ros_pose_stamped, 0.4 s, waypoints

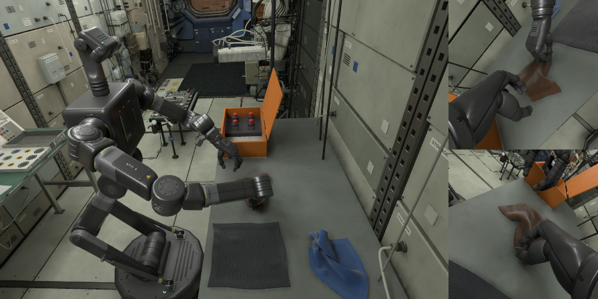R 552 -145 18, 0 5 -100, -11 99 5, 0, tips 14 35 125, 23 50 125, 7 50 126, -10 41 57, -21 40 52. L 458 0 100, 0 1 -100, -96 28 0, 36, tips 15 -21 124, 24 -72 126, 6 -72 125, -10 -40 66, -22 -39 59. Base. Camera 531 -920 797, -8 83 -55, 100 5 -7
right_pose: {position: {x: 0.5516, y: -0.1450, z: 0.0180}, orientation: {x: -0.057, y: 0.998, z: 0.027, w: 0.001}}
right_gripper: {position: 0.0003}
right_thumb: {thumb_x: 0.0137, thumb_y: 0.0350, thumb_z: 0.1249}
right_index: {index_x: 0.0227, index_y: 0.0503, index_z: 0.1253}
right_middle: {middle_x: 0.0075, middle_y: 0.0503, middle_z: 0.1262}
right_ring: {ring_x: -0.0098, ring_y: 0.0414, ring_z: 0.0569}
right_little: {little_x: -0.0215, little_y: 0.0402, little_z: 0.0522}
left_pose: {position: {x: 0.4578, y: -0.0003, z: 0.1004}, orientation: {x: -0.599, y: 0.801, z: 0.003, w: 0.004}}
left_gripper: {position: 0.0357}
left_thumb: {thumb_x: 0.0149, thumb_y: -0.0211, thumb_z: 0.1244}
left_index: {index_x: 0.0235, index_y: -0.0721, index_z: 0.1256}
left_middle: {middle_x: 0.0062, middle_y: -0.0717, middle_z: 0.1251}
left_ring: {ring_x: -0.0099, ring_y: -0.0405, ring_z: 0.0660}
left_little: {little_x: -0.0215, little_y: -0.0394, little_z: 0.0595}
base: {forward: 0.0000, left: 0.0000, turn_left: 0.000}

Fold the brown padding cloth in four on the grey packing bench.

right_pose: {position: {x: 0.5496, y: -0.1451, z: 0.0220}, orientation: {x: -0.053, y: 0.998, z: 0.027, w: -0.003}}
right_gripper: {position: 0.0000}
right_thumb: {thumb_x: 0.0179, thumb_y: 0.0615, thumb_z: 0.1142}
right_index: {index_x: 0.0202, index_y: 0.0392, index_z: 0.1204}
right_middle: {middle_x: 0.0046, middle_y: 0.0366, middle_z: 0.1185}
right_ring: {ring_x: -0.0098, ring_y: 0.0420, ring_z: 0.0561}
right_little: {little_x: -0.0216, little_y: 0.0415, little_z: 0.0508}
left_pose: {position: {x: 0.4580, y: 0.0003, z: 0.0998}, orientation: {x: -0.605, y: 0.797, z: 0.003, w: 0.004}}
left_gripper: {position: 0.0354}
left_thumb: {thumb_x: 0.0148, thumb_y: -0.0210, thumb_z: 0.1244}
left_index: {index_x: 0.0235, index_y: -0.0727, index_z: 0.1256}
left_middle: {middle_x: 0.0063, middle_y: -0.0722, middle_z: 0.1252}
left_ring: {ring_x: -0.0099, ring_y: -0.0405, ring_z: 0.0661}
left_little: {little_x: -0.0208, little_y: -0.0394, little_z: 0.0579}
base: {forward: -0.0001, left: 0.0001, turn_left: 0.000}
